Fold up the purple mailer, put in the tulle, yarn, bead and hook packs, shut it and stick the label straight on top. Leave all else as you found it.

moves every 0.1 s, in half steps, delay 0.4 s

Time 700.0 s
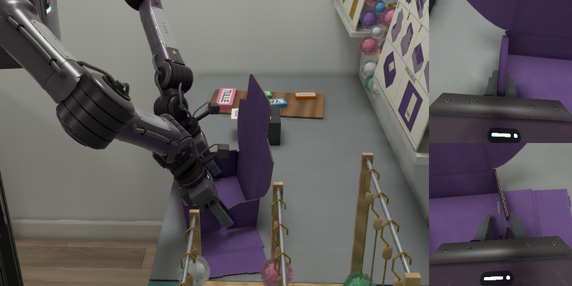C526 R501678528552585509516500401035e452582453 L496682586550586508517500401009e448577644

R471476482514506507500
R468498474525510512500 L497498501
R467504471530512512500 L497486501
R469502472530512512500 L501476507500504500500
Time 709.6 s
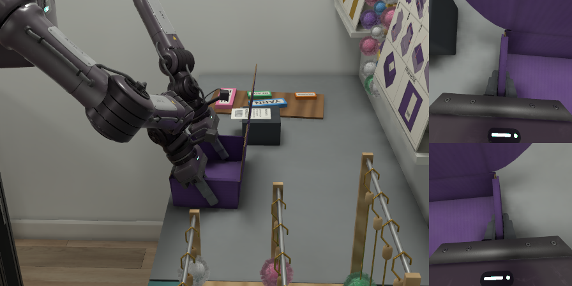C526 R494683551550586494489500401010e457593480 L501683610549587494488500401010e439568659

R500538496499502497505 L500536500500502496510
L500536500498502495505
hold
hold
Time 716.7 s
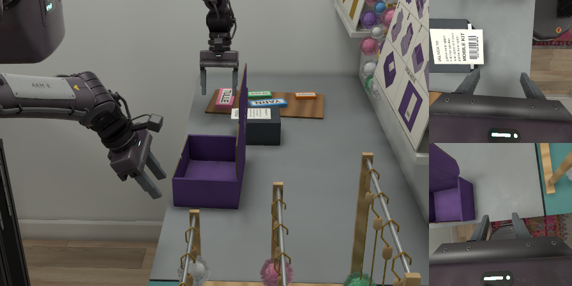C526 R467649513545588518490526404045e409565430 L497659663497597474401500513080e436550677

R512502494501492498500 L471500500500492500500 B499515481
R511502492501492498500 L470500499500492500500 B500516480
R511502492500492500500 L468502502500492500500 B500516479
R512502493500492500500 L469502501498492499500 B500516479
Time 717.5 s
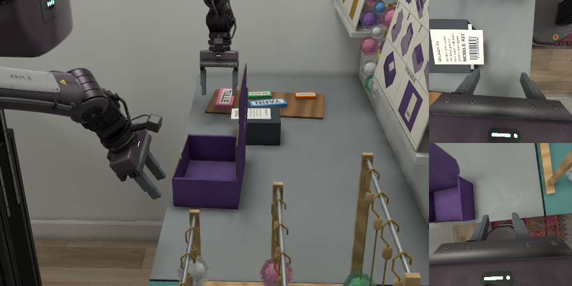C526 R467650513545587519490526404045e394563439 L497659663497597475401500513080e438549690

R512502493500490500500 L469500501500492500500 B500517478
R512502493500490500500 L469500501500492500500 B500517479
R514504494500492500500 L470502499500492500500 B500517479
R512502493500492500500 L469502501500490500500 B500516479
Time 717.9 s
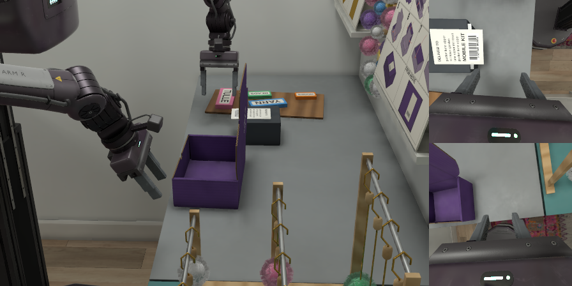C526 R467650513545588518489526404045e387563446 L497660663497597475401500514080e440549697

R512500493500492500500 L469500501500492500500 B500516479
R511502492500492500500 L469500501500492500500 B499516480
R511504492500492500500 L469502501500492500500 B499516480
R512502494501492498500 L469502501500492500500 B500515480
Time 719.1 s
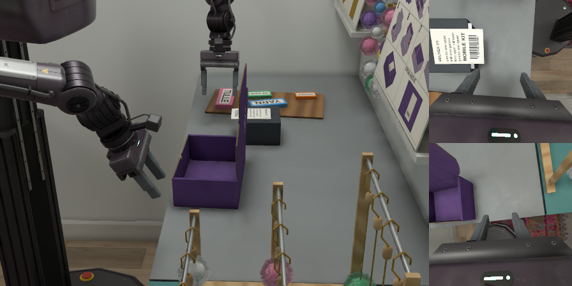C526 R466649514545587518490525404045e372565467 L497660664497597474401500514080e451547713

R510504494500496500500 L487504500500496500500 B500509489
R507500499 L486504502500496500500 B500509490
R505502498500496500500 L487502500500496500500 B500508492
R506504496 L492502498 B499506493
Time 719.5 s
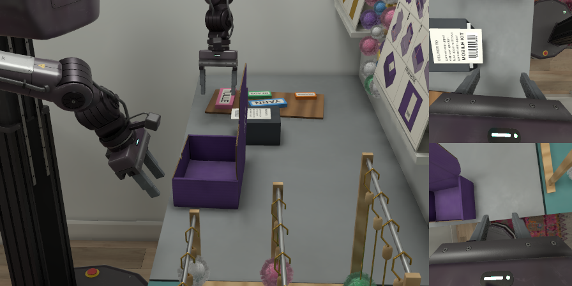C526 R466649513545587519490526404045e370565472 L496659663497597474401500514080e454547716

R506506492500498500500 L494502495500498500500 B499504494
L494502495 B500503495
R503506495502498501500 L495502496500498500500 B500503496
L499502497
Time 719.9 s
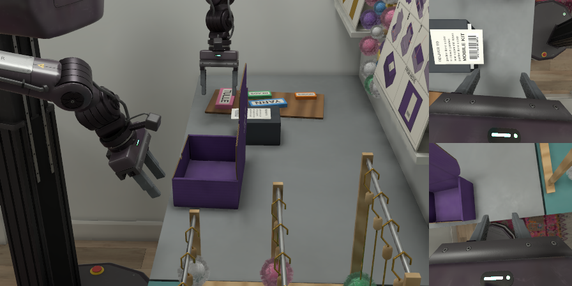C526 R467649514545587518490526404045e369566476 L497659664497597474401501514080e457547718

hold
Le480504504
hold
R502504496
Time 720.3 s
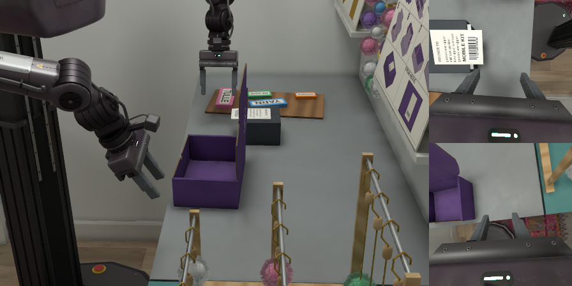C526 R466649513545587518489526404045e368566478 L496659663497597474401501514080e458546719

hold
hold
hold
R502502496 L502500496
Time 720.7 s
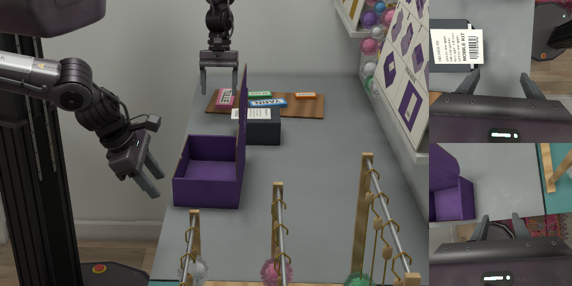C526 R466649513545587519490526404045e368566478 L497659664497597474401501514080e457547720

Re498502499 Le475506510
Re496510498 Le470516512
R499504497e495516496 L499502497e465524512
Re495518496 Le463530513
Re497522496 Le461532512
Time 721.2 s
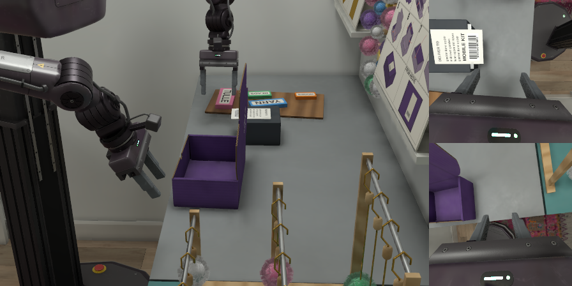C526 R467649513545587519490526404045e368566478 L497659664497597474401501514080e457547720

Re499522497 Le466530510
Re499520497 L500504496e469528509
R504506497 Le472522507
hold
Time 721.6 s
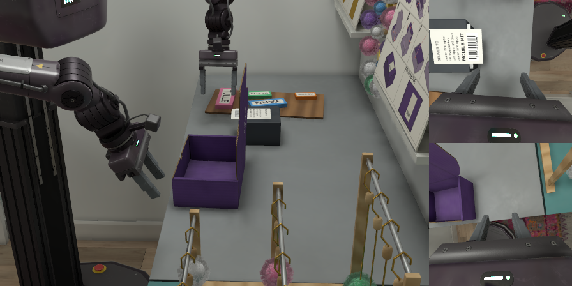C526 R466649513545587519490526404045e367570477 L496659664497597474401501514080e453552721

R501504498 L502504496
hold
hold
hold
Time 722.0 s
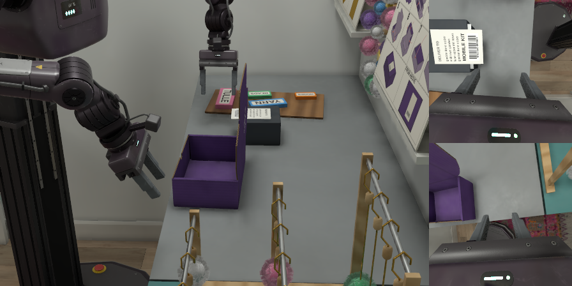C526 R466649513545587519490526404045e366574477 L497659663497597474401501514080e450559722

L510510549
L519518604e447500514
L519520627500502500500
L520520625
L521520623
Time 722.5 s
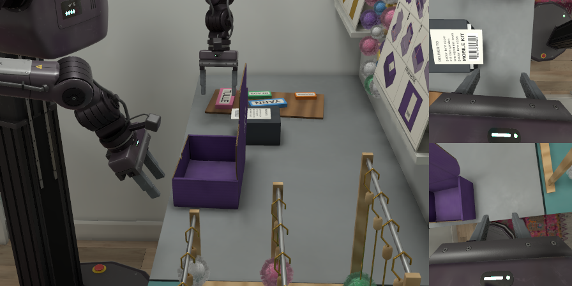C526 R466649513545587519490526404045e366574477 L496659664497597474401501514080e450559722

L523520620502500501500
L523520620502502501500e520502494
L520518611e526508492
L512512568e522500495
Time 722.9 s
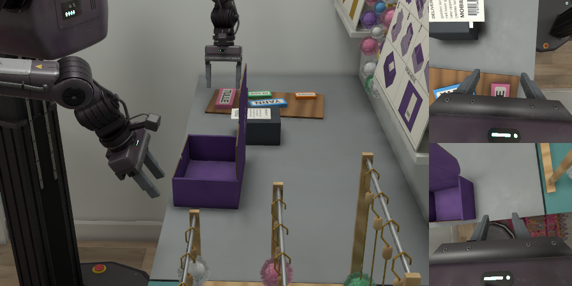C526 R466649514545587519490526404045e366574477 L500662685497596474401501515080e443558724

L504504520e510498498
hold
hold
L500502496
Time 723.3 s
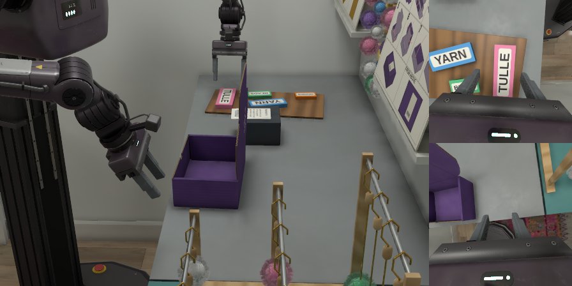C526 R466649513545587519490526404045e366574477 L505667716496596474401500516080e447558723

hold
L495516496502498501500
L486542491502496501500
L484556488500494500500
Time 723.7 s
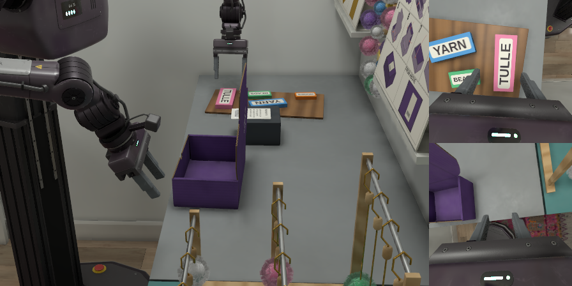C526 R466649513545587519490526404045e366574477 L506667719496597474401500516080e448558723

L486556487500494500500
L493548488
L496540489
L498528490
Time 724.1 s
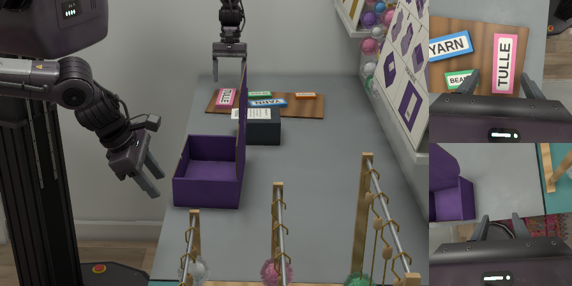C526 R466649513545587519490526404045e366574477 L505672718496597475401500515080e449558722

hold
L499502497
L499502497500498500470
hold
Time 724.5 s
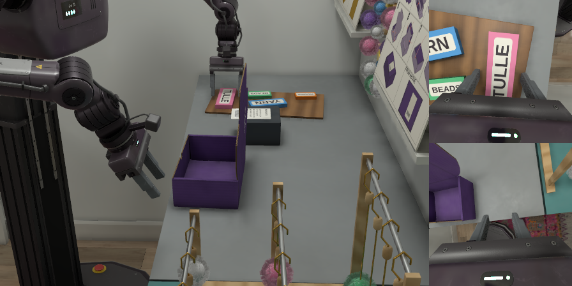C526 R466649513545587519490526404045e366574477 L502682716497597474401500512080e454559721

hold
hold
hold
hold
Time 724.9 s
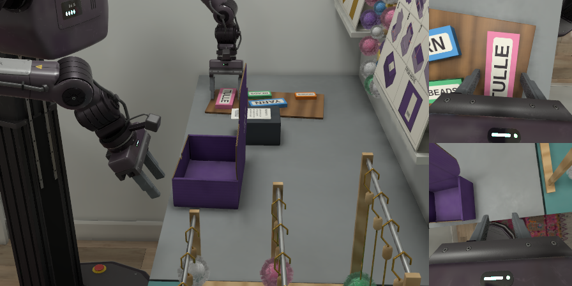C526 R466649513545587519490526404045e366574477 L502684716497597474401500511080e455559720

hold
hold
L499500497500500500495
hold
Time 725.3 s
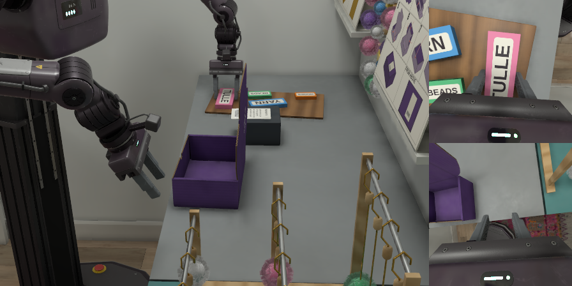C526 R466649513545587519490526404045e366574477 L502684716497597474401500511055e455559720

hold
L502500496
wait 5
L501498494
hold
hold
hold
L502454496e472484509
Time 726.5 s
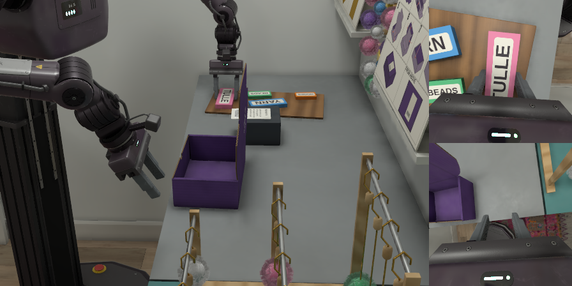C526 R466649513545587519490526404045e366574477 L502684716497597474401500511054e455559720

L502404496
L498388490
L496394476
L493422437
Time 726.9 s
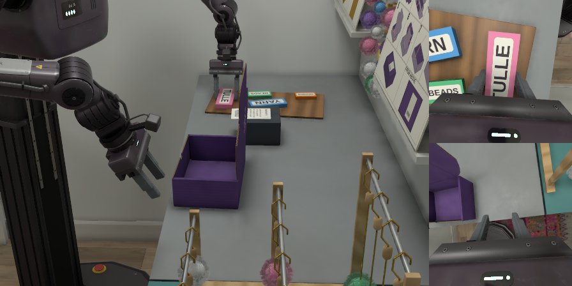C526 R466649513545587519490526404045e366574477 L502683715497597474401500511054e455559720

L489454397
L489480375e486504502
L485496369e498512499
L484502368e510512498
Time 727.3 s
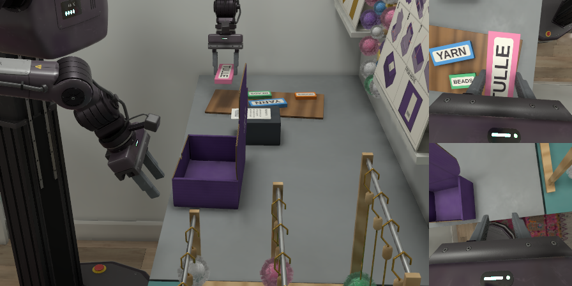C526 R466649513545587519490526404045e366574477 L502659712498597475401501511054e441554724

L485502369e522512495
L486502367
L486504367
L486504367
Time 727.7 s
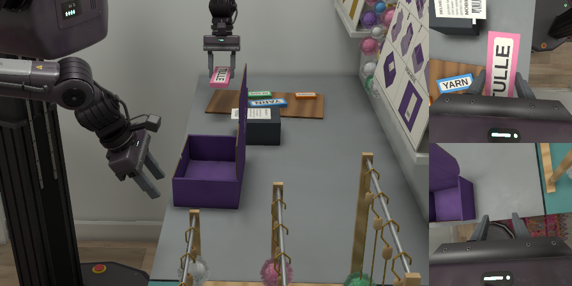C526 R466649513545587519490526404045e366574477 L498655686497597475401500511054e439555724

L487504370
L492506370
L494508369
L495508367
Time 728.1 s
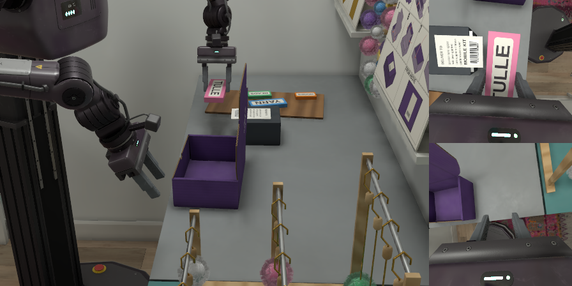C526 R466649513545587519490526404045e366574477 L495655660497597475401500511054e451557722

L494508369e585512425
L494508369
L497506368500502500500
L494508369
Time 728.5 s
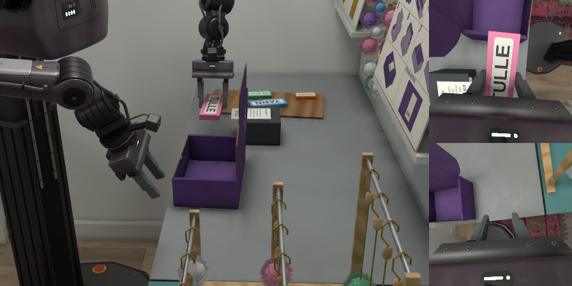C526 R466649513545587519490526404045e366574477 L492657628497597475401500511054e473561711

L495514376
L498542408e523524429
L499572446e507528461
L500590478e495538487
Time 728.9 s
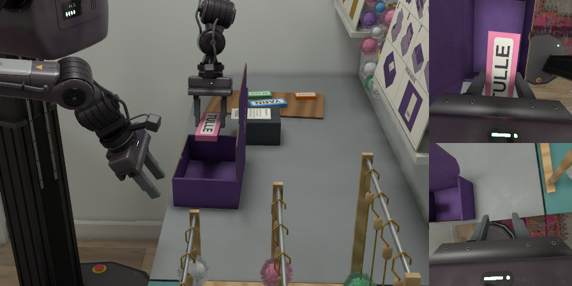C526 R466649513545587519490526404045e366574477 L491658600497597475401500512054e493566687

L502594496e490538502
L501582503e490530506
L501564503500500500518
L502536501
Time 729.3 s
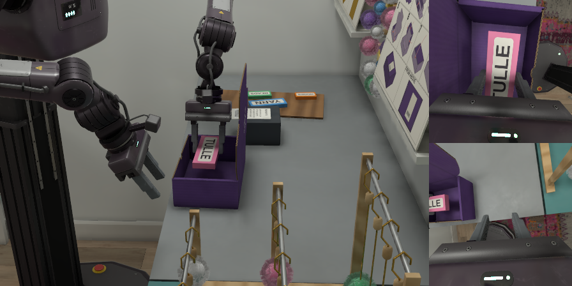C526 R466650513545587519490526404045e366574477 L490666583497597475401500512054e501572666

L501512498
hold
hold
hold
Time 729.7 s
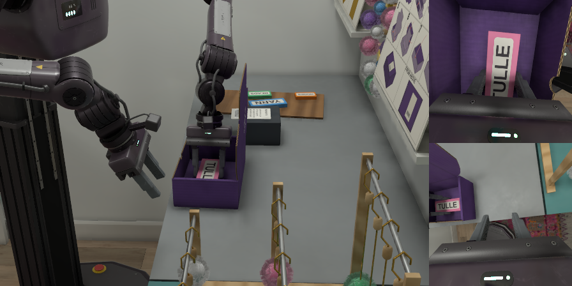C526 R466649513545587519490526404045e366574477 L490684583496597475401499512054e499580662

hold
hold
hold
hold
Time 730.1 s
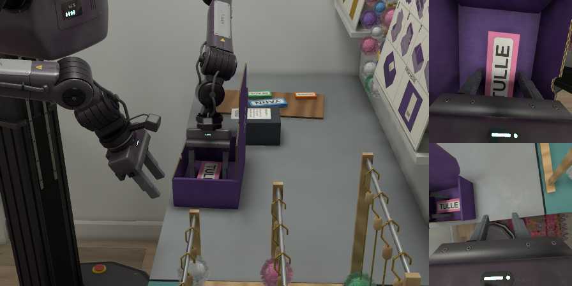C526 R466649513545587519490526404045e366574477 L490685583497597475401500512072e499581662

L503506499
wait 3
L500448496
L500396500
L503388521501506498500e500434560
L503408550504514497500e490436575
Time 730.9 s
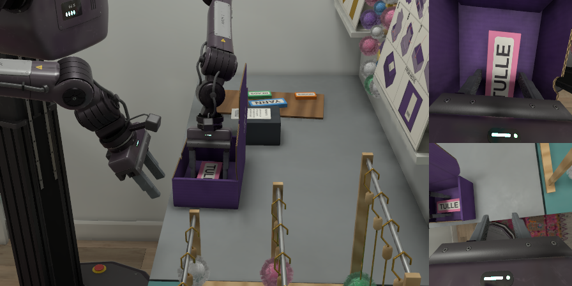C526 R466649513545587519490526404045e366574477 L490685583497597475401500512072e499581662

L506444585504522497500e471450602
L506478612506530496500e454466620
L506492625506534496500e437470627
L505492629506534496500e422474620
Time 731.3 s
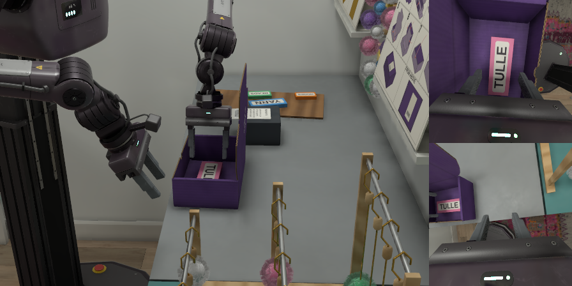C526 R466649513545587519490526404045e366574477 L490667585497597475401500514072e500572668

L505492624506534496500e412478615
L506494625506534496500e403480604
L514496624506534496500
L523498622507534495500
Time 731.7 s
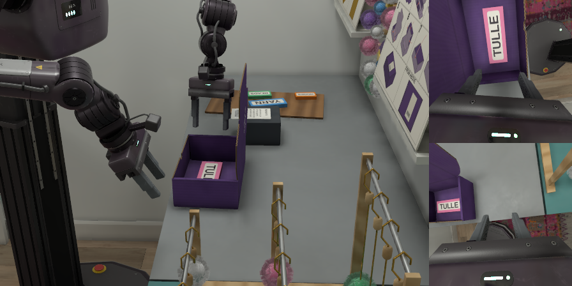C526 R466649513545587519490526404045e366574477 L492659609495598479406503534072e493564689

L541506617507536495500
L558514610507538495500
L572518603507538495500
L579522598507538495500
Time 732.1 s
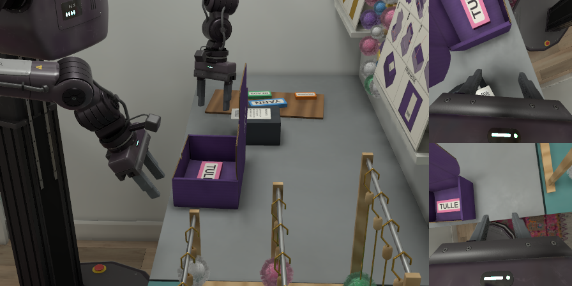C526 R466649513545587519490526404045e366574477 L494657637494598484418504557072e476561709

L583522595507538495500
L583522595508538493500
L585522596508538493500
L583522595507538495500
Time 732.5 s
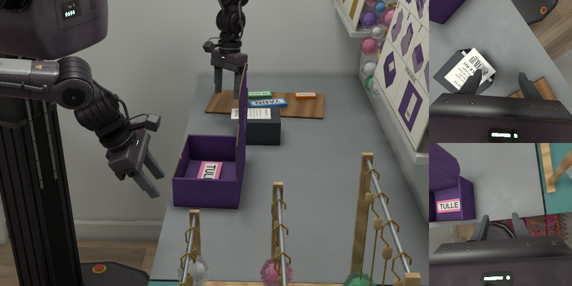C526 R466649513545587519490526404045e366574477 L505659662494599490437504578072e466560715

L584522593508538493500
L578520586508534493500e533502478
L548512552504522495500
L520502514
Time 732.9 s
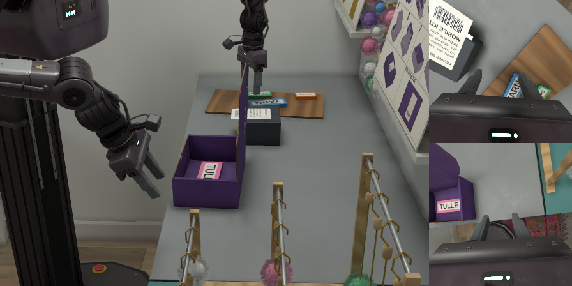C526 R466649513545587519490526404045e366574477 L524663684496600496462503593072e469560713

hold
hold
hold
hold
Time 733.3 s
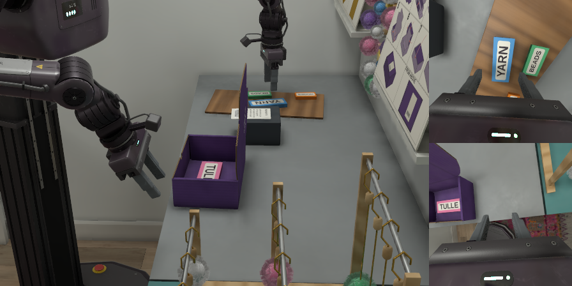C526 R467649513545587519490526404045e366574477 L539667701499600500485500599072e476561708

L496532498500498500500
L491558500
L490564502500498500500
L494556499500498500500
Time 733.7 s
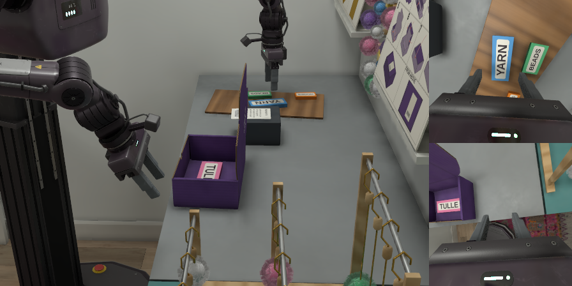C526 R466649513545587519490526404045e366574477 L539667702500600500485500599072e476561708

L496548498
L499538497
L499522497
hold
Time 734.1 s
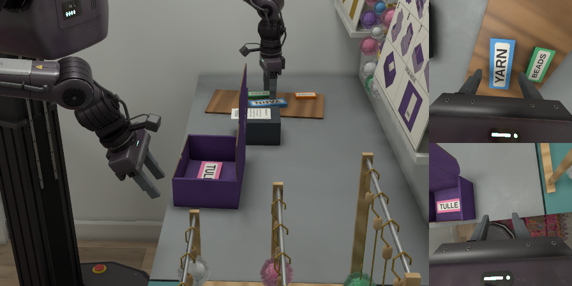C526 R466649513545587519490526404045e366574477 L538677702500600500484500599072e478564706

hold
L502502496500500500472
L502502496
hold
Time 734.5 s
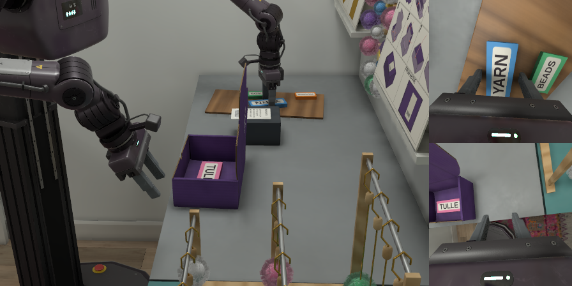C526 R466649513545587519490526404045e366574477 L537684702500600500484500599072e481567704

hold
hold
hold
hold
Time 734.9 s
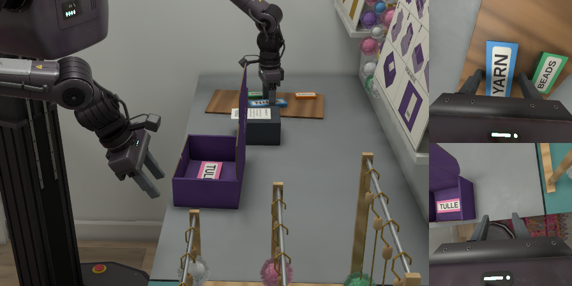C526 R466649513545587519490526404045e366574477 L537685702500600500484500599072e481567703

hold
L499502497500500500494
hold
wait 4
L501454498
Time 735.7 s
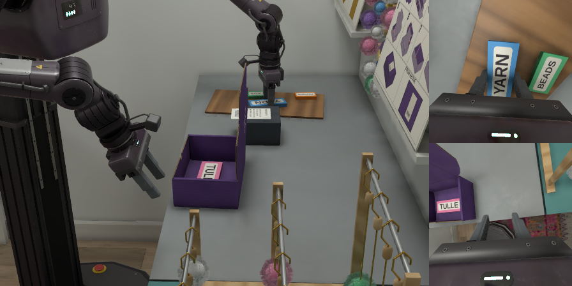C526 R466649513545587519490526404045e366574477 L537685702500600500484500599048e481567704

L500408496
L495390491500498500500
L488396483502494501500
L466420455501482503500
L443450424499468502500
L430476405500462500500
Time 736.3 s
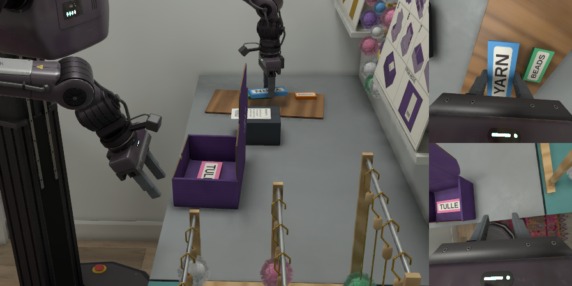C526 R467649513545587519490526404045e366574477 L537672702500600500483500599048e476563708

L423494397499460502500
L421502396499458502500
L422502398499458502500
L423502397499458502500
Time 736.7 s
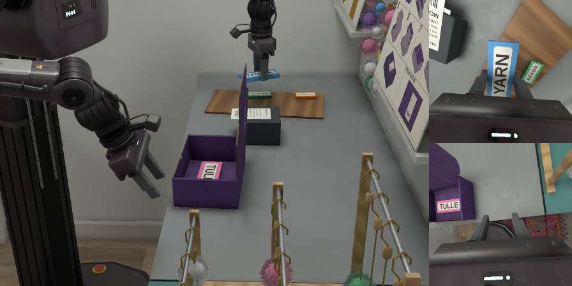C526 R466649513545587519490526404045e366574477 L528656691501600500467500594048e467559715

L424502395499458502500
L430504391499458502500
Re504500500 L439504386500460500500e546500469
L455506381502462501500e570498447
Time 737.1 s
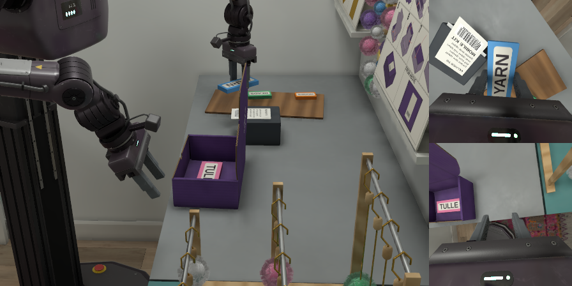C526 R466649513545587519490526404045e366574477 L510656669500600500439500579048e465559716

L476504375499466502500e576500430
L485508373499470502500
L493508370500470500500
L496508369500472500500
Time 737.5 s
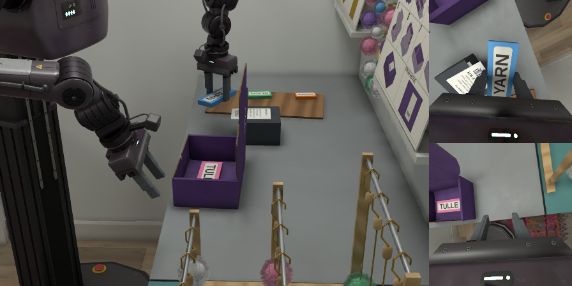C526 R466649513545587519490526404045e366574477 L495656646501600500418500557048e475560709

L495508371500472500500e544512399
L495508371499472502500e533500394
L496512374498474499500e522492393
L497532394498478499500e510502414
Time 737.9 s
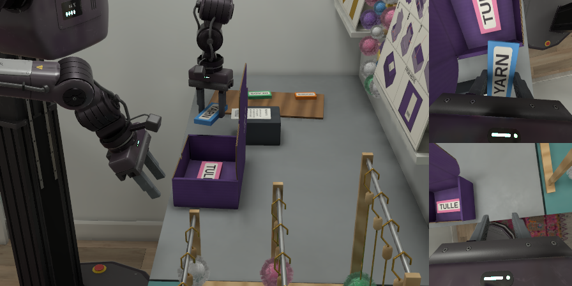C526 R466649513545587519490526404045e366574477 L492657618500600501407500537048e495562686

L499556424500484500500e500526440
L499578460500492500500e495540473
L502588487
L503578499
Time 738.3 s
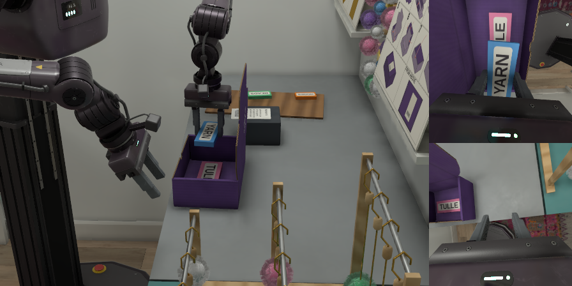C526 R466649513545587519490526404045e366574477 L490660590500600500401500517048e503564657

L502560501498500499518e494534517
L503534499
hold
hold
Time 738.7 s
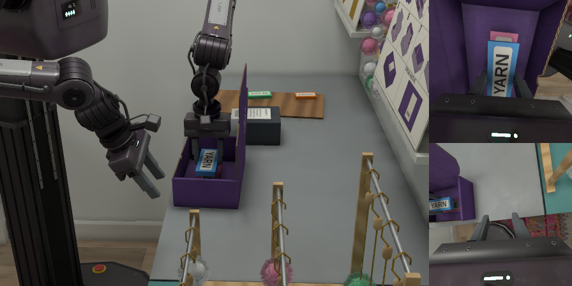C526 R466649513545587519490526404045e366574477 L490674583500600501401500511048e502572644

hold
hold
L502450496
L501398503502502501500
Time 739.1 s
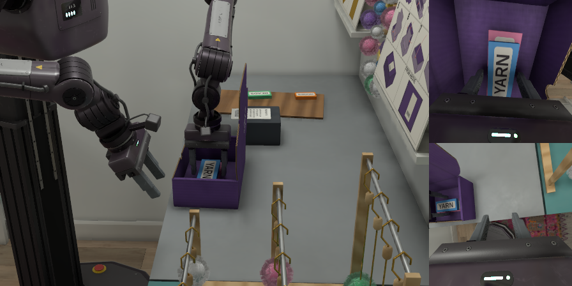C526 R466649513545587519490526404045e366574477 L490682583500600500401500511067e501577644

L502398532502510501503
L502428570500520500500
L505460600500530500500e490458626
L507482619502534501500e476462637
L506492625502536501500
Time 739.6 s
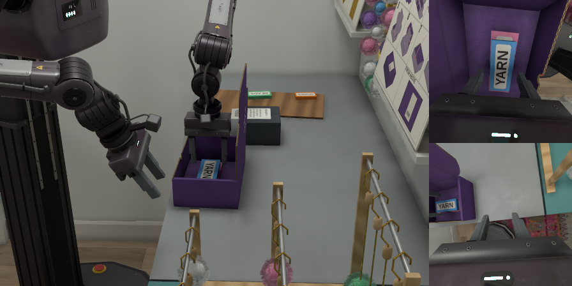C526 R466649513545587519490526404045e366574477 L490670584500600500401500512066e502572647

L506492622502536501500
L503492623502536501500
L506494622502536501500
L513498621502536501500
